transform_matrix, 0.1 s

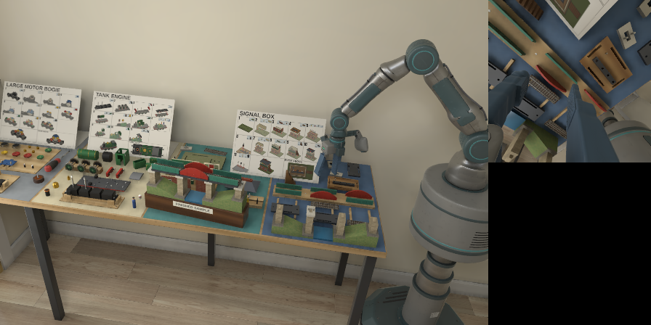R 270 458 133, -1 -5 -100, 13 -99 4, 66. Base. Camera -1169 1213 1102, 83 -21 -52, -21 -98 5
matrix: 0.992 0.128 -0.009 0.270 0.128 -0.991 -0.045 0.458 -0.014 0.044 -0.999 0.133; gripper: 0.066
base: 0.000 0.000 0.000

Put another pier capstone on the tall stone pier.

matrix: 0.995 -0.098 -0.020 0.313 -0.099 -0.993 -0.060 0.421 -0.014 0.062 -0.998 0.127
